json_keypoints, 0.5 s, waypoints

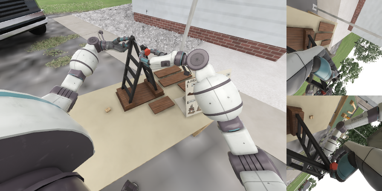R 625 318 1184, 50 87 -1, -85 49 -20, 27, tips 21 34 152, 34 80 154, 9 82 154. L 731 539 1167, 21 -82 54, -54 37 76, 0, tips 21 -47 153, 25 -67 155, 9 -56 79. Base. Head 34 50. Camera 162 43 1472, 53 35 -77, 55 -83 0
{"right": {"points": [564.9, 213.8, 1185.5, 644.5, 306.6, 1188.8, 604.7, 329.3, 1179.6], "thumb": [21.4, 33.9, 152.3], "index": [34.5, 79.6, 154.5], "middle": [8.6, 82.3, 154.1]}, "left": {"points": [706.1, 636.9, 1101.8, 725.8, 542.7, 1174.2, 736.5, 535.4, 1159.0], "thumb": [21.0, -47.2, 152.9], "index": [25.2, -66.6, 154.5], "middle": [8.6, -56.1, 79.0]}, "base": [0.0, 0.0, 0.000], "head": [0.585, 0.874]}

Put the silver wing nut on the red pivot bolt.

{"right": {"points": [563.0, 212.8, 1186.5, 636.3, 309.1, 1188.5, 609.2, 324.6, 1182.2], "thumb": [20.5, 49.6, 147.8], "index": [33.1, 73.0, 152.7], "middle": [8.4, 73.8, 151.3]}, "left": {"points": [703.7, 634.7, 1101.3, 723.8, 540.6, 1173.7, 734.6, 533.3, 1158.5], "thumb": [20.8, -44.8, 153.2], "index": [25.2, -67.7, 154.5], "middle": [8.6, -56.2, 79.0]}, "base": [0.0, 0.1, 0.000]}
